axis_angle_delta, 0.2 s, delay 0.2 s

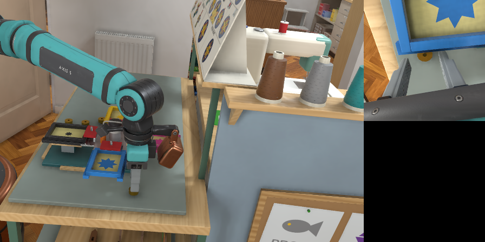R 731 -590 56, 0 0 -100, 6 100 0, 44. Camera 641 -1324 620, 22 86 -46, 97 -19 11

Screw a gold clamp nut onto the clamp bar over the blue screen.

position: 0.0 0.0 -0.6; rotation: 0.63 0.13 -0.77 0.4
